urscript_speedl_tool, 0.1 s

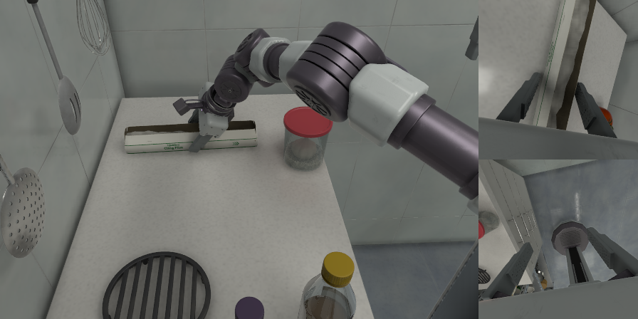R 480 318 674, 0 100 0, 99 0 13, 104. L -111 565 739, -46 84 30, -8 -37 93, 64. Camera 594, 0 65 76, 100 0 0

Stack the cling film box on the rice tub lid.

speedl(in_tool([0.000, 0.000, 0.000, 0.00, 0.00, 0.00]), a=5) # right
rq_move(0) # right
speedl(in_tool([0.000, 0.000, 0.000, 0.00, 0.00, 0.00]), a=5) # left
rq_move(99) # left
